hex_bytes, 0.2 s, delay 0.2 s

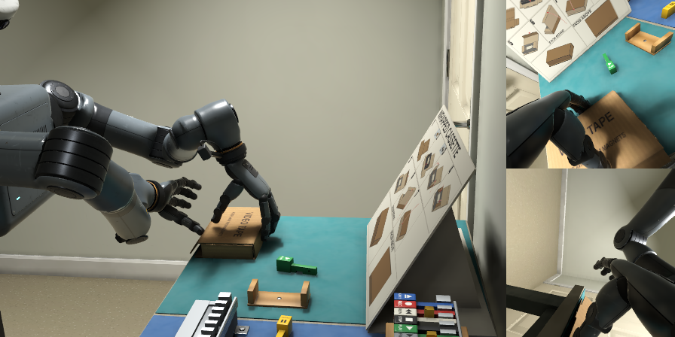R -150 533 1383, 79 56 23, -21 -10 97, 96, tips 17 -31 110, 31 124 112, 6 125 113, -20 125 109. L -53 519 1287, -32 95 6, -93 -32 16, 90, tips 17 5 124, 29 -101 124, 6 -102 124, -17 -101 121. Camera 560, -2 30 95, 100 5 0

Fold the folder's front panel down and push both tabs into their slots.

7D67D98418008008000008008008008008008008008008008008008007FE80D80F7E37F17F831A8008008007FA8117FF8008118027FF8107FB
